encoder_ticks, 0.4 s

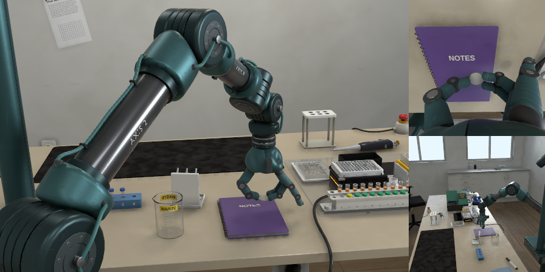R joints -52 52 79 0 49 51, 438 535 46, 1 0 -100, 100 1 1, 20, tips 0 -22 128, 35 89 140, 12 16 130, -12 16 130, -35 86 141. Camera 210 -661 619, 6 95 -31, 100 -8 -3
1455,2635,2950,2051,2604,2633,20,0,-22,128,35,89,140,12,16,130,-12,16,130,-35,86,141

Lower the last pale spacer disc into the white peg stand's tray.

1372,2608,2909,2097,2693,2625,5,0,-19,127,35,93,137,12,14,130,-12,14,130,-35,87,141
